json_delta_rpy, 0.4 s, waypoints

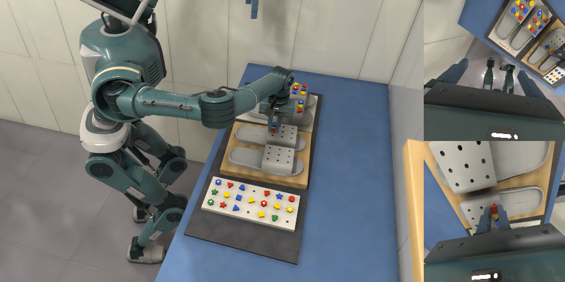R 522 -184 112, -1 0 -100, -95 32 1, 15. L 485 168 383, 0 0 -100, 0 -100 0, 110. Base. Camera 242 -1096 971, 5 71 -70, 100 -9 -1

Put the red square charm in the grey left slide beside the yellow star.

{"right": {"position": {"x": 0.2, "y": -0.5, "z": -16.7}, "grip": 0.10}, "left": {"position": {"x": 0.2, "y": 0.0, "z": -0.1}}, "base": {"forward": 0.2, "left": 0.1, "turn_left": 0.0}}
